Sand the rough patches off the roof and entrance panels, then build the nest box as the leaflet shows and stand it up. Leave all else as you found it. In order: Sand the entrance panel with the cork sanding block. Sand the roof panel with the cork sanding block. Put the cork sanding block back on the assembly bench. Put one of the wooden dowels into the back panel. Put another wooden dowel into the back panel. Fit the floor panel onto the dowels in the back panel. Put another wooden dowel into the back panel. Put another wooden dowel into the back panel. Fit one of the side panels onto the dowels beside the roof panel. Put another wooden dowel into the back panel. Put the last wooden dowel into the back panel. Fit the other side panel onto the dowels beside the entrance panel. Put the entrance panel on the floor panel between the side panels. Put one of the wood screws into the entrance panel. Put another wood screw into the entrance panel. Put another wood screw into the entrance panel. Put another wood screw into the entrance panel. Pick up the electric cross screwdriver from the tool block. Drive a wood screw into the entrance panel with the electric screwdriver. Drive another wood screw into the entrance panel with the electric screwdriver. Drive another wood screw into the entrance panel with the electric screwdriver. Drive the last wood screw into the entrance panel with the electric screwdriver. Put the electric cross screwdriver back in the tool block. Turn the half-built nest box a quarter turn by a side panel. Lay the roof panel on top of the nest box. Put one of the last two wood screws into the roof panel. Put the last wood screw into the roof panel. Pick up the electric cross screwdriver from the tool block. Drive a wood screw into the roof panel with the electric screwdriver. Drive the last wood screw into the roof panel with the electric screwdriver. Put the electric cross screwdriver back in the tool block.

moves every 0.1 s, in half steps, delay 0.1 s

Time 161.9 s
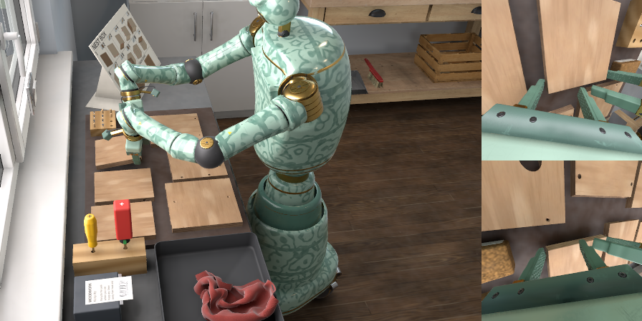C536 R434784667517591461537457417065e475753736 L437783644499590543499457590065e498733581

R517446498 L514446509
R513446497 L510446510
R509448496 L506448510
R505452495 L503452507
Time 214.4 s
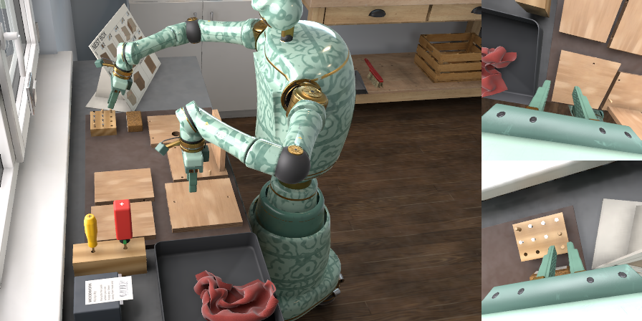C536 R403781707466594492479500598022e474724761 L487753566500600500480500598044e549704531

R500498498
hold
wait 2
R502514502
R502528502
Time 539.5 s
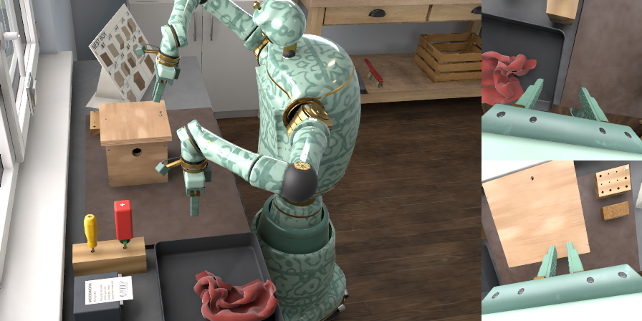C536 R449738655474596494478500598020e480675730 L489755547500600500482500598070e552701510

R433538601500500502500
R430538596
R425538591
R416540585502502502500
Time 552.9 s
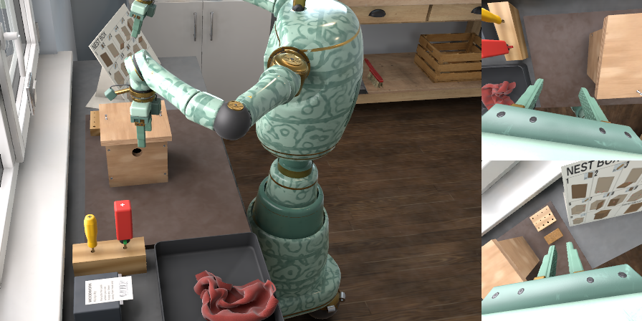C536 R431716721478598503513500599020e499675764 L452729577500600501503499600070e514683541

R587528582498502488500 L488524374498478500500
R589526582498502486500 L488522374498480500500
R589528584498502486500 L488522376498480500500
R587528584500502488500 L486524377498478502500
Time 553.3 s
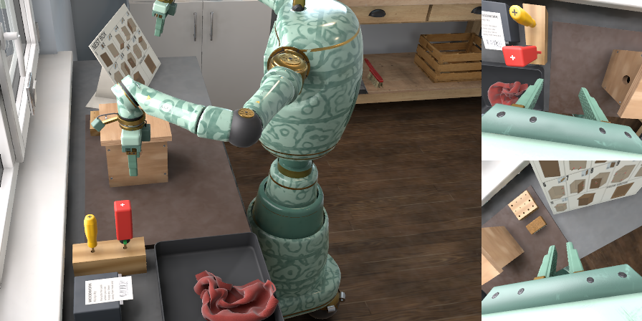C536 R449721738485599502514500599020e512678784 L449734551501600501487499599070e519685538

R587528582500502488500 L486524377498478502500
R587526582498502486500 L487520387498480500500
R587528584498502486500 L493514426498488500500
R587528584498502488500 L496504474
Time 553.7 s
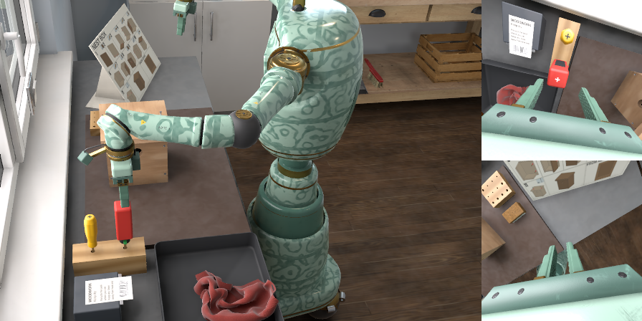C536 R467727755493600501515500599020e529681798 L446738529501600501475499597070e517686539

R589528584498502488500
R582526579499502490500 L500498502
R552516549501500492500
R521506519 L500500498
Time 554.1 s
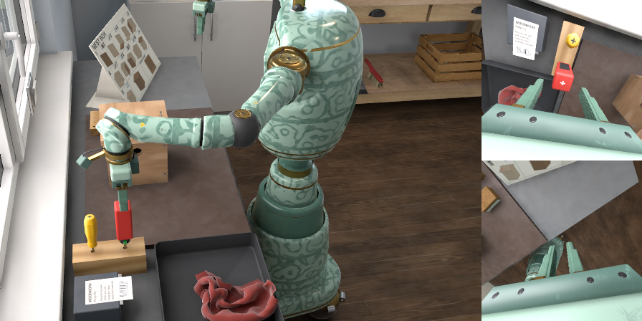C536 R483731769499600500516501599020e546684805 L446738529500600500475500597070e517686539

hold
hold
hold
hold
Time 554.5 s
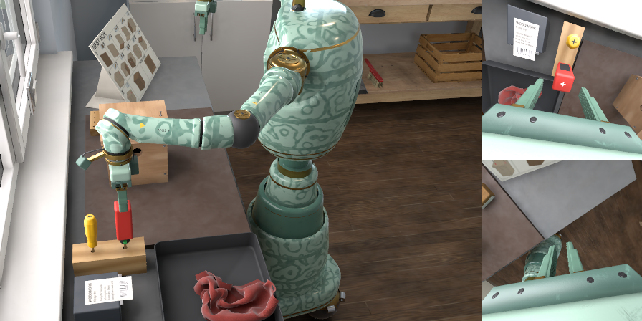C536 R483731769500600500516500599020e546684805 L446738529500600500474500597070e517686539

L500498502
R502500502
hold
hold
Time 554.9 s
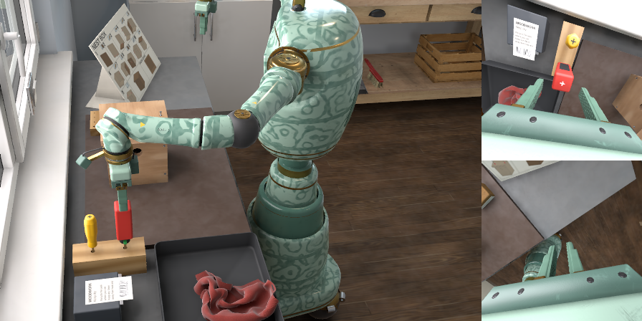C536 R483732770500600500516500599020e546684805 L446738529500600500475500597070e517686539

hold
hold
L498544500
L496588501
L496610501
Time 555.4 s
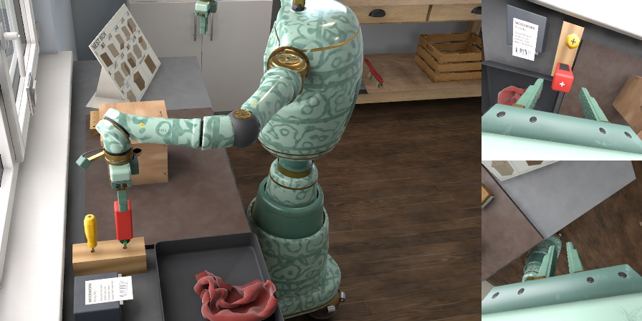C536 R484732770500600500516500599020e546684805 L445744529500600500474500597070e516688540

L498604500e489516506
L500574500
L502542500
L504518499
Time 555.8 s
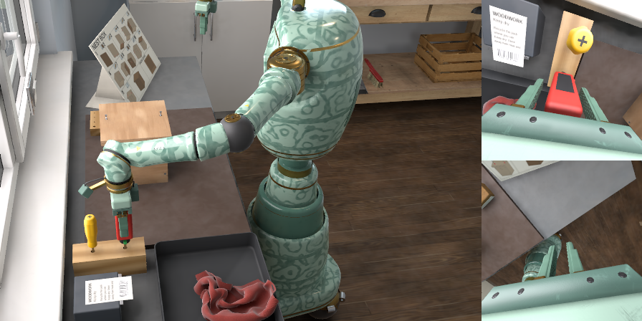C536 R483732770500600500516500599020e546684805 L445762529500600500475500597070e514691541

hold
L500500500
L500500500500500500460
L500500500500500500460
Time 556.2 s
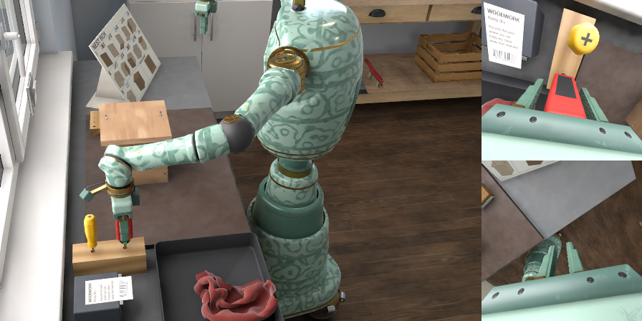C536 R483732770500600500516500599020e546684805 L445763529500600500475500597070e514691541

L500500500500500500460
L502500498500500500460
hold
hold
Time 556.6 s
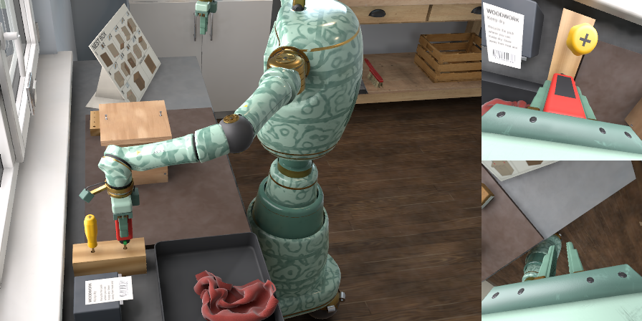C536 R483732770500600500516500599020e546684805 L445764529500600500475499597042e514691541

hold
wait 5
L500502498
hold
hold
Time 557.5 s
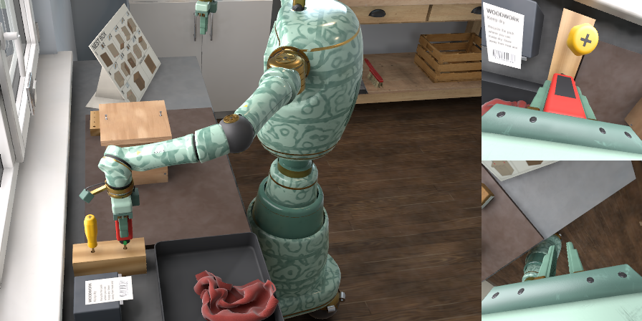C536 R484732770500600500516500599020e546684805 L445763529500600501475499597042e514691541

hold
hold
hold
hold
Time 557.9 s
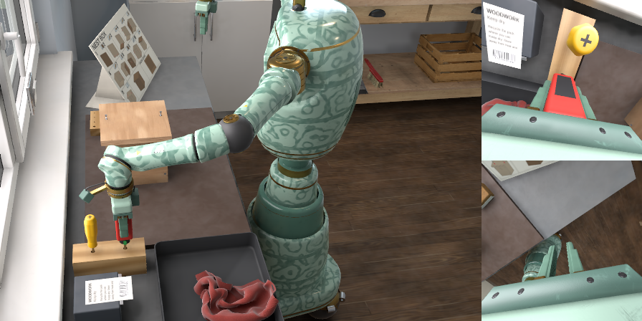C536 R484732770500600500516500599020e546684805 L445763529500600501475499597042e514691541

hold
hold
hold
hold
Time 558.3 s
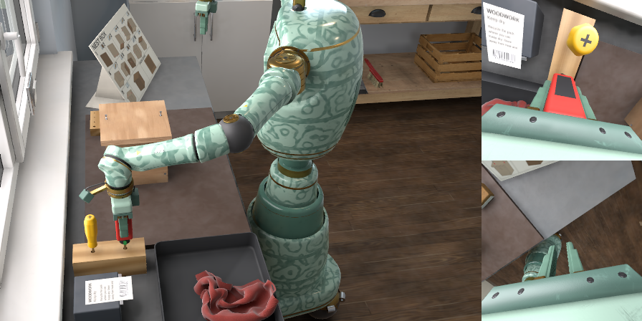C536 R484732770500600500516500599020e546684805 L445763529500600501475499597042e514691541

hold
L502458500
L502416500
L502390500
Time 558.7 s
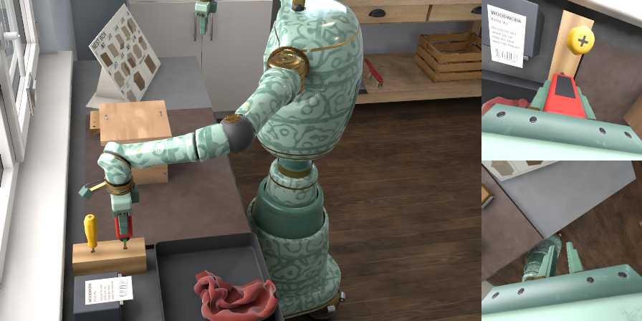C536 R483732769500600500516500599020e546684805 L445756529500600500475500597042e516689540

L501394508
L503414548
L506434594500502500500
L510446620
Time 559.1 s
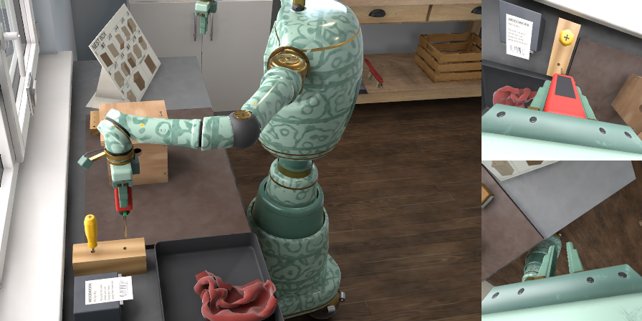C536 R483732769500600500516500599020e546684805 L446740535500600500474500597042e518686539

L510444626500502500500
L510444624502502498500
L510446624502504498500
Re498500500 L509446626e466476517
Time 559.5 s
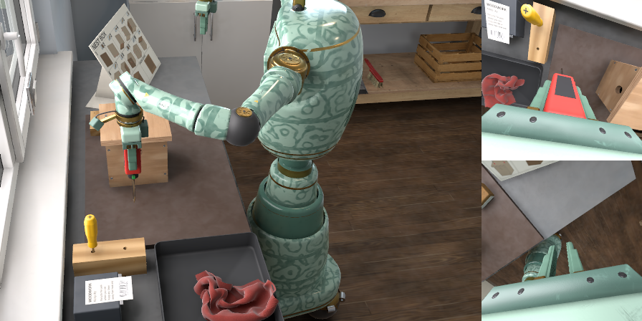C536 R483732770500600500516500599020e546684805 L448729561500600500476500597042e517684539

L511446626e459470522
L510446624502502500500e454470531
L510446626e447466536
L511448626500502500500e444460543
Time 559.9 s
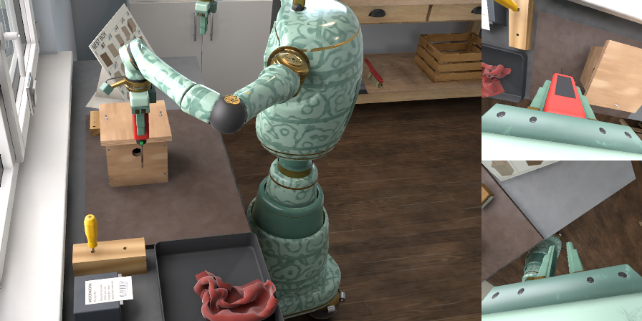C536 R483732770500600500516500599020e546684805 L450717590500600500478500597042e506678546

L512446624500502500500e445454549
L512446626502504500500
L512446626
L510448624
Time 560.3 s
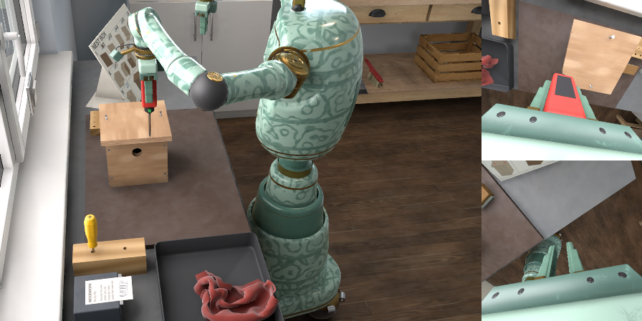C536 R483732770500600500516500599020e546684805 L453707615501600500479500598042e494668558

L512452622502502500500
L511474614
L510496598500502500500
L507504560
